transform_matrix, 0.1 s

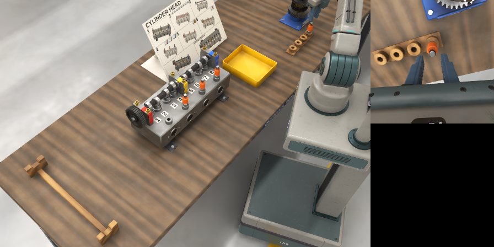R 171 -571 118, 0 0 -100, -55 -83 0, 29. Base. Camera 246 1096 1312, 20 -57 -80, -94 -33 0
matrix: 0.834 -0.551 -0.001 0.171 -0.551 -0.834 0.005 -0.571 -0.004 -0.003 -1.000 0.118; gripper: 0.029
base: 0.000 0.000 0.000

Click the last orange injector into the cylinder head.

matrix: 0.834 -0.552 -0.001 0.171 -0.552 -0.834 0.005 -0.572 -0.004 -0.004 -1.000 0.113
